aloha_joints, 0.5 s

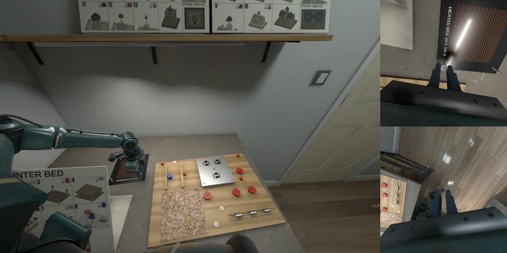R joints 104 103 -88 120 -85 105 -132, 285 -468 283, 0 -1 -100, -50 -86 1, 12. L joints 89 71 -122 102 82 -59 -35, 388 389 43, -1 0 -100, 93 36 -1, 16. Torso joints 449. Base. Camera 112 29 594, 77 27 -58, 33 -94 0
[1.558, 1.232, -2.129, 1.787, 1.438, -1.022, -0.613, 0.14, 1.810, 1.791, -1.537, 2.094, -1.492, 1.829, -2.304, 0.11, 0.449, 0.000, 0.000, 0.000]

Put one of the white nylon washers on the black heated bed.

[1.488, 1.190, -2.136, 1.731, 1.424, -0.952, -0.610, 0.08, 1.810, 1.791, -1.537, 2.094, -1.492, 1.829, -2.304, 0.11, 0.449, 0.000, 0.000, 0.000]
